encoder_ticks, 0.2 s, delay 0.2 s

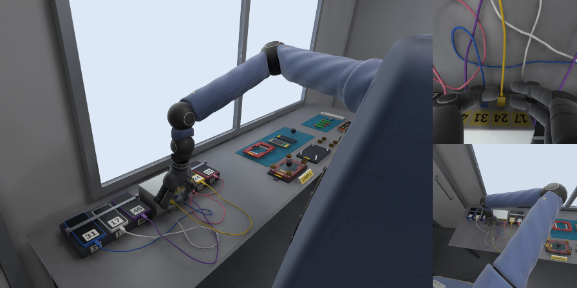R joints 93 30 -112 114 -66 -15 82, 683 -82 50, 15 4 -99, 0 100 4, 20, tips 0 -22 159, 15 20 160, -15 20 160. Torso joints 739. Base. Camera 39 439 707, 59 -68 -44, -74 -67 4
3107,2394,769,3350,1294,1881,2979,20,0,-22,159,15,20,160,-15,20,160,739,0,0,2048

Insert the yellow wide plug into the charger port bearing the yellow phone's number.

3106,2389,771,3344,1295,1875,2985,20,0,-22,159,15,20,160,-15,20,160,739,0,0,2048
